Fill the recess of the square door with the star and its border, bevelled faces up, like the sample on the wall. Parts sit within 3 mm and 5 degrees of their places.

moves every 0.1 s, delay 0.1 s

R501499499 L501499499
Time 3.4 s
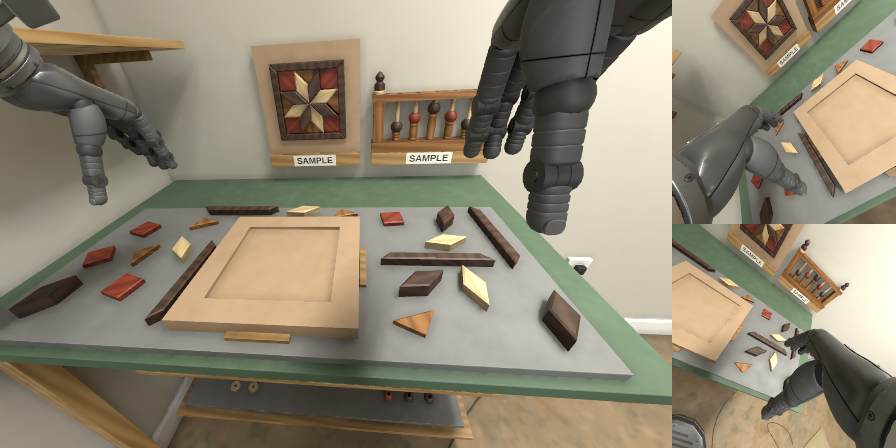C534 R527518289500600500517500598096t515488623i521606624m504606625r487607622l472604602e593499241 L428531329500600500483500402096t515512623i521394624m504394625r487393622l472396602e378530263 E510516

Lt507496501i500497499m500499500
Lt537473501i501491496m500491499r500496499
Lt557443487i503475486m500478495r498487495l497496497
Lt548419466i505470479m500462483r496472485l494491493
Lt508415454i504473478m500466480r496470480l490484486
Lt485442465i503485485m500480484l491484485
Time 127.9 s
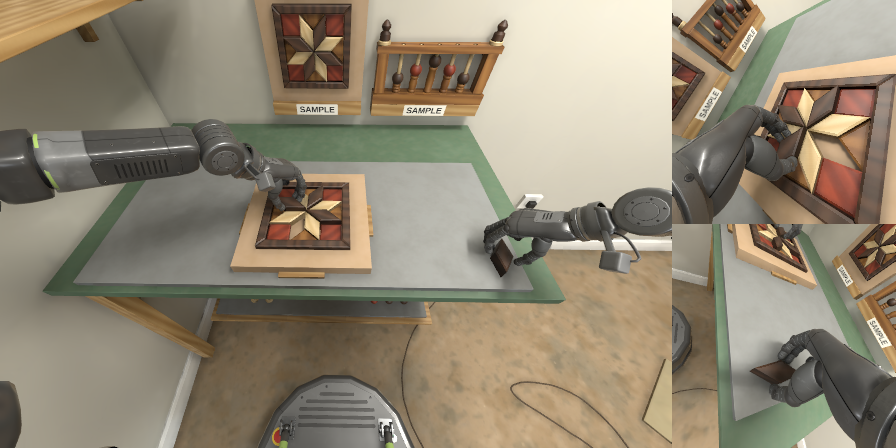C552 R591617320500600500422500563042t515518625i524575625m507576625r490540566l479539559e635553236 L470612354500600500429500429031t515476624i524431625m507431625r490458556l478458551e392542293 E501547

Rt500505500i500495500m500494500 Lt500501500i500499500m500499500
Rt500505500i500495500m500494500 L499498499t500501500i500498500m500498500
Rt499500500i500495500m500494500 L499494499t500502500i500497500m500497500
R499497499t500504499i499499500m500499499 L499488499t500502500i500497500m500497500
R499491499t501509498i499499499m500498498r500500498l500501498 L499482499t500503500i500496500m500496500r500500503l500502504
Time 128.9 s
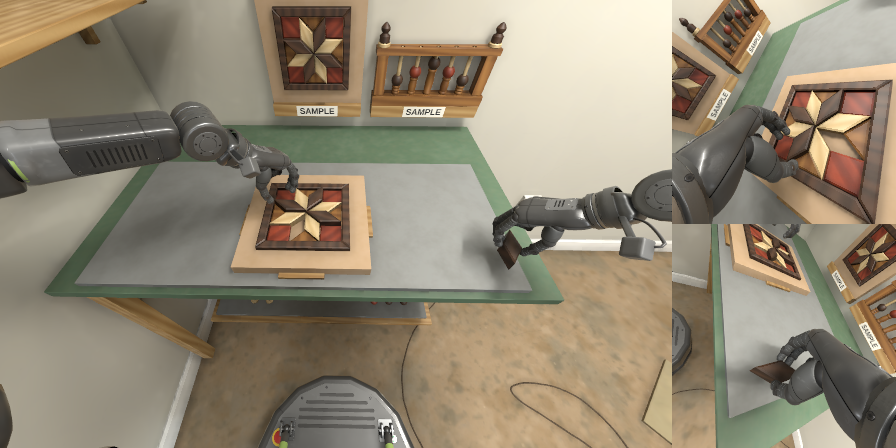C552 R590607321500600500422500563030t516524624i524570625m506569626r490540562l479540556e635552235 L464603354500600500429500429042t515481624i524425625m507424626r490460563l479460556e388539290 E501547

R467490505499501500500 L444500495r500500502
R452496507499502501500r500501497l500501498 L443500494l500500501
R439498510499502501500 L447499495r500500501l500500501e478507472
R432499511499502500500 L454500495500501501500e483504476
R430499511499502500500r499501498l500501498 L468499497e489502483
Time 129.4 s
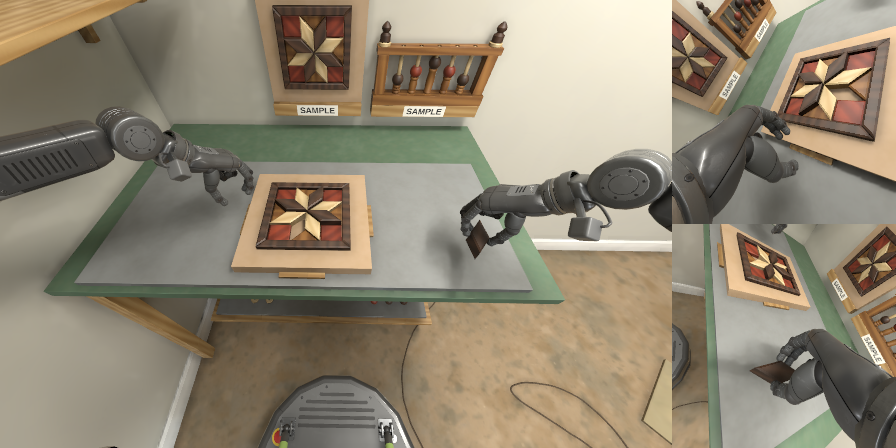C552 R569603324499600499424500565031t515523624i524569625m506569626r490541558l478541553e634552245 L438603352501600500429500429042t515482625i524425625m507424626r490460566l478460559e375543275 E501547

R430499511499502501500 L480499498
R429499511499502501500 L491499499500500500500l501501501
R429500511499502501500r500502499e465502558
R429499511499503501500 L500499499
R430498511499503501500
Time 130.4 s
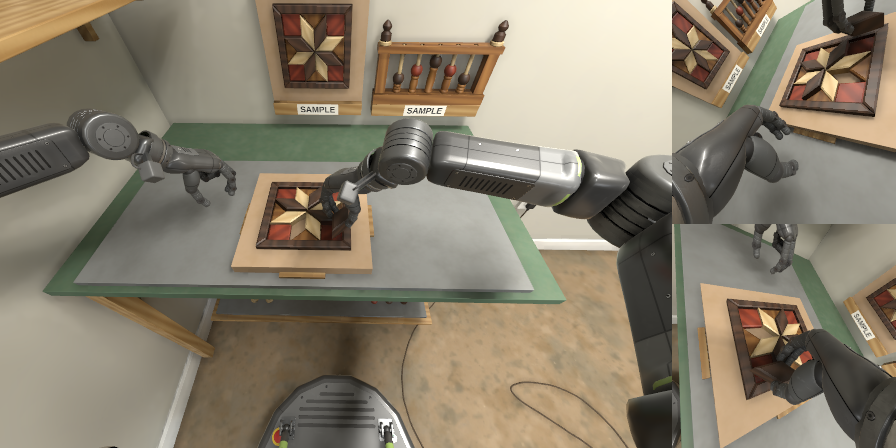C552 R498603336498600493428503570031t515523624i524569625m506569626r490543556l478542551e595555298 L431603351500600500429500430042t515482625i524425625m507424626r490460566l479461560e372544270 E501547

R447500508500502500500 L501498499
R462501506500502501500
R477501503
R491500501
hold
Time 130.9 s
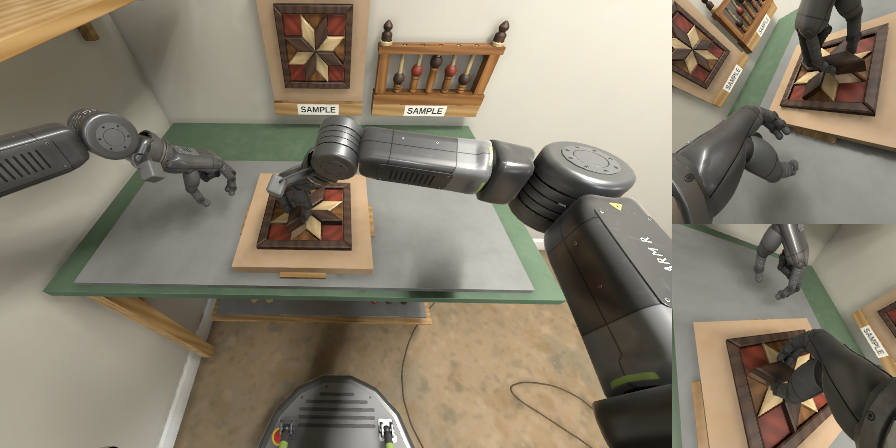C552 R477604339497600493430503571031t515523624i524569625m506569626r490543556l478542551e573556306 L431603351500600500429500430042t515482625i524425625m507424626r490460566l479461560e373544270 E501547

hold
hold
hold
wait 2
R503499499t499509498m501495498 L503498499
hold
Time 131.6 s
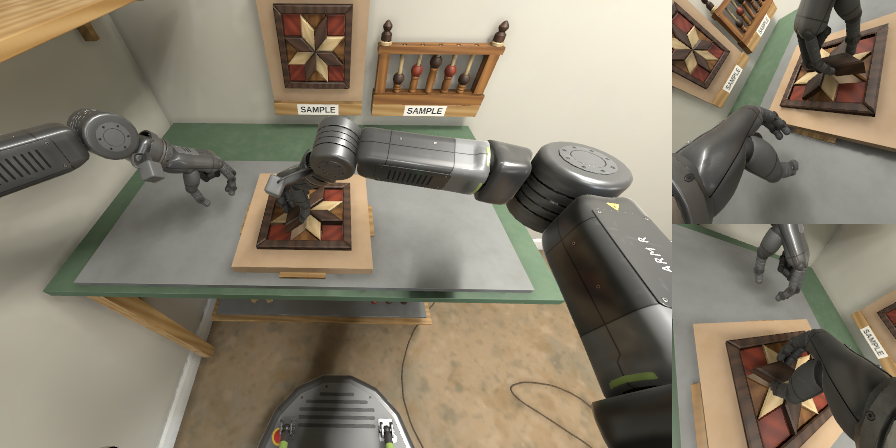C552 R477604340497600493430503571031t515523624i524569625m506569626r490543556l478542551e573557307 L431603351500600500429500430042t515482625i524425625m507424626r490460566l479461560e373544270 E501547

hold
hold
R501503499499501500500
R500507499498501501500
R500509498
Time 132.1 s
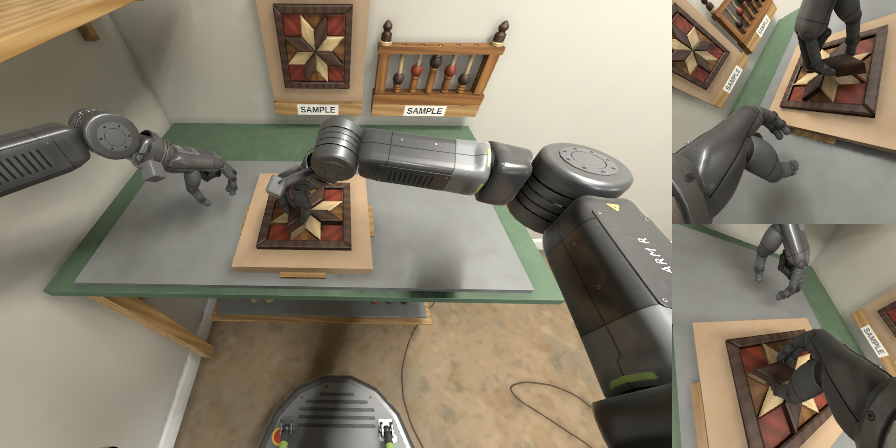C552 R477605340497600492431503572030t514523624i524569625m507569625r490543556l478542551e573557306 L432603351500600500429500430042t515482625i524425625m507424626r490460566l479461560e373544270 E501547

R501507499
R502504501
R503502503
R502503501502500499500
R501506499504500498500t501509498i499496499
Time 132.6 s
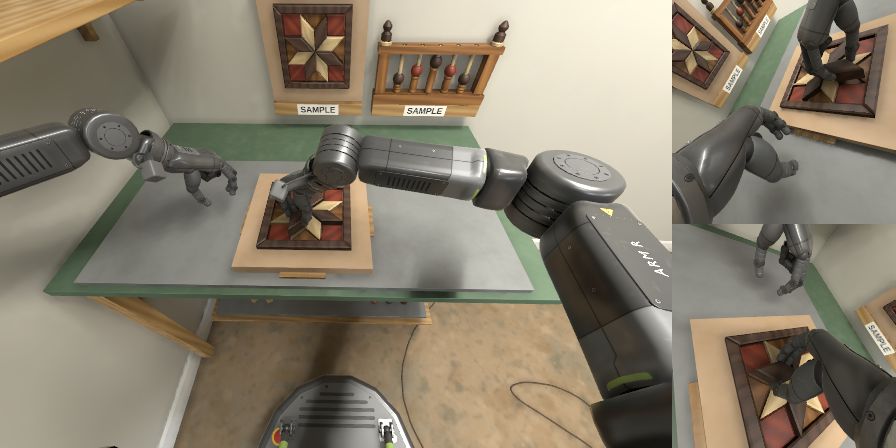C552 R477608340496600491431503572030t514523624i524569625m507569625r490543556l478542551e573559306 L432603351500600500429500430042t515482625i524425625m507424626r490460566l479461560e373544270 E501547

R499507496505500498500
R499506495505500498500e497498501
R500503496504500499500
hold
hold
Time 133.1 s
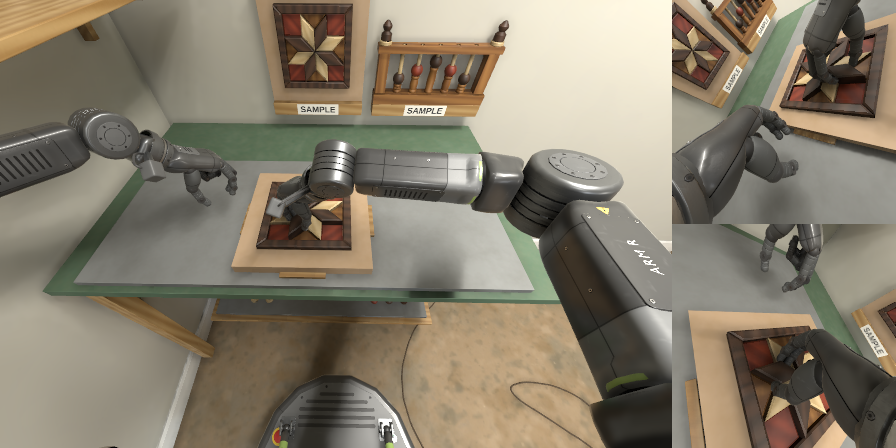C552 R477611339499600499431500572030t515523624i524569625m507569625r490543556l478542551e572559306 L432603351500600500429500430042t515482625i524425625m507424626r490460566l479461560e373544270 E501547

R501499499t501507499i499497500m499497499
Rt500502500i500499500m500499500
Rt500499500i500501500m500501500
R501498499t500499500
R501492499t500499500i500502500m500502500
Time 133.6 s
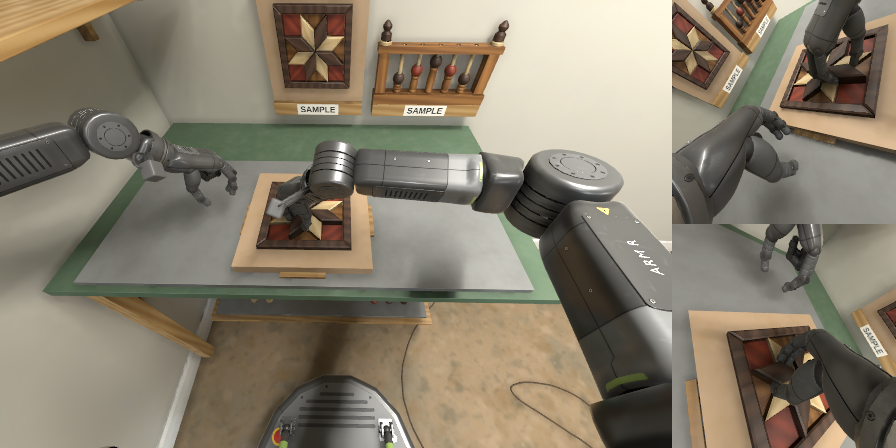C552 R477611339499600499431500572033t515521625i524569625m507569625r490543556l478542551e572559306 L432603351500600500429500430042t515482625i524425625m507424626r490460566l479461560e373544270 E501547

R501484499t500498500i500503500m500503500
R501475499t500497500i500504500m500505500r500499501l500500501
R504471498r500498504l500498504
R514474497i500502500l500499503
R527483496r500499506l501498505
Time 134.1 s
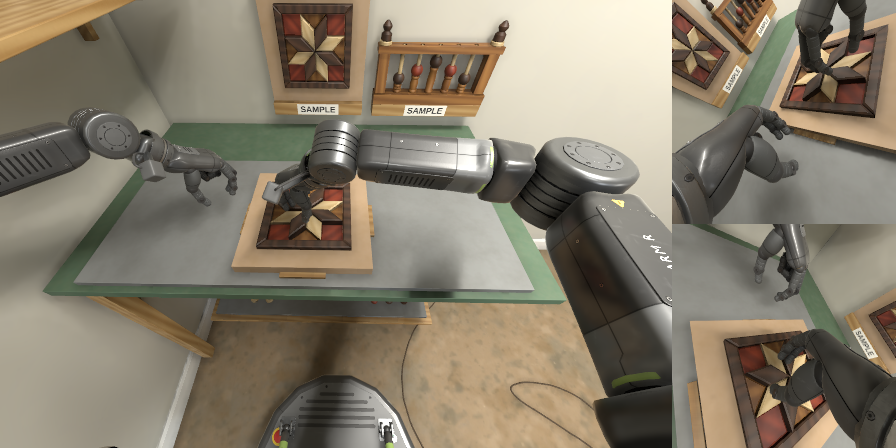C552 R478602339499600499431500572041t514519625i524574625m507575625r490542558l478540553e573555307 L432603351500600500429500430042t515482625i524425625m507424626r490460566l479461560e373544270 E501547

R543491495i500501500l500500503e539494488
R556496493r500500504l500500503e551496481
R565499491500500499500r500500502e558498474
R568500490r500500502l501500501e559500468
R563499491l501500501
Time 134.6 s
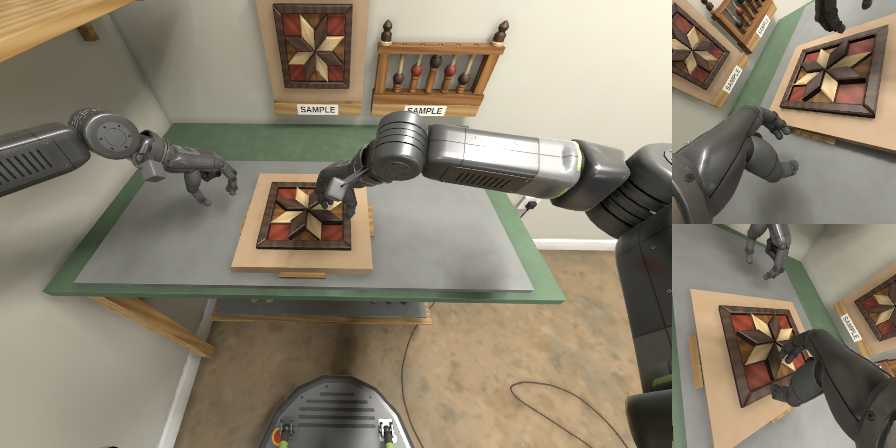C552 R503599336500600499431500572042t514518625i524575625m507575625r490541564l478540558e593552299 L432603351500600500429500430042t515482625i524425625m507424626r490460566l479461560e373543270 E501547

R553499493501500500500r500499501
R538499495r500499501l500499501
R524499496
R511499498
hold
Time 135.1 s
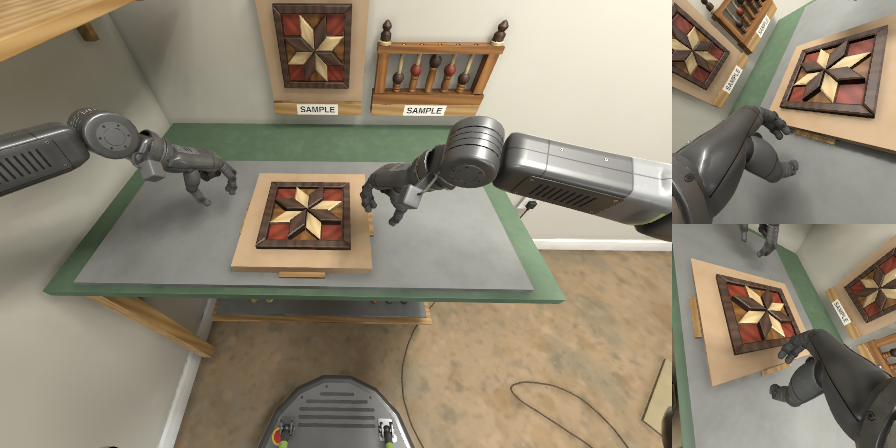C552 R523599334499600501431499572042t514518625i524575625m507575625r490540566l478539559e612553285 L431602351500600500429500430042t515482625i524425625m507424626r490460566l479461560e372544270 E501547

hold
hold
hold
hold
R501499499
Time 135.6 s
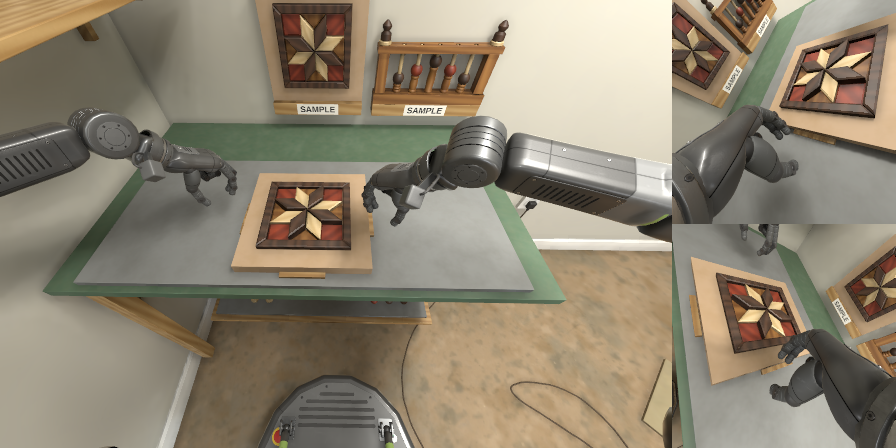C552 R523599334500600500431500572042t514518625i524575625m507575625r490540566l478539559e613553284 L431603351500600500429500430042t515482625i524425625m507424626r490460566l479461560e372544270 E501547

hold
hold
hold
hold
hold
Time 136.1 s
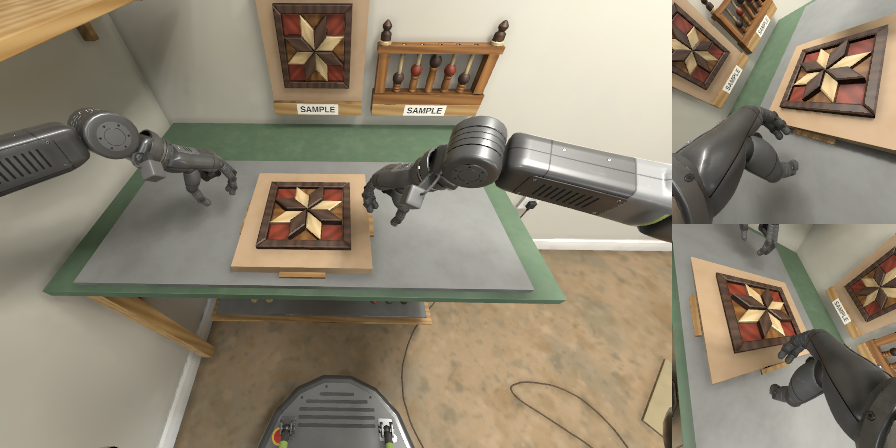C552 R523599334500600500431500572042t514518625i524575625m507575625r490540566l478539559e613553284 L431603351500600500429500430042t515482625i524425625m507424626r490460566l479461560e372544270 E501547

done
